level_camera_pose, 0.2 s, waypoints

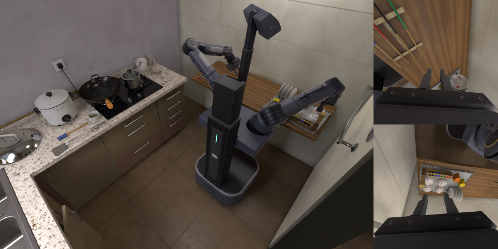R 707 733 849, 27 84 47, -87 0 49, 40. L 397 881 1425, 53 84 -4, 81 -50 30, 22. Base. Camera 1782, -2 72 70, 100 3 0
R677683462527584547413500549040 L599720606553584496581450530022 B500500500

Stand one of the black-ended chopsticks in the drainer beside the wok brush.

R677683462527584547414500550040 L580729617523597498580482557022
